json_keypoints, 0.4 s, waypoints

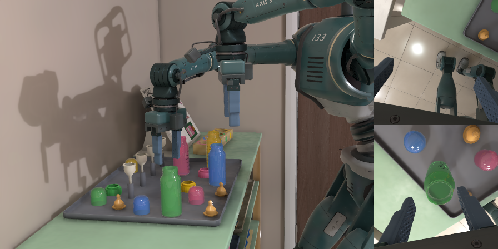R 516 100 163, 1 0 -100, -64 -77 -1, 58. L 366 273 294, 0 0 -100, 0 -100 0, 110. Base. Camera 459 1286 468, 0 -98 -19, -100 0 -3
{"right": {"points": [515.1, 100.5, 282.6, 541.2, 130.5, 162.8, 491.6, 70.5, 162.4]}, "left": {"points": [366.4, 273.4, 413.8, 366.6, 208.3, 293.8, 366.4, 338.3, 293.8]}, "base": [0.0, 0.0, 0.000]}

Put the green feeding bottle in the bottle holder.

{"right": {"points": [509.7, 98.1, 252.0, 535.7, 128.0, 132.2, 486.1, 68.1, 131.7]}, "left": {"points": [366.7, 273.6, 413.4, 366.8, 208.6, 293.3, 366.7, 338.6, 293.4]}, "base": [0.1, 0.0, 0.000]}
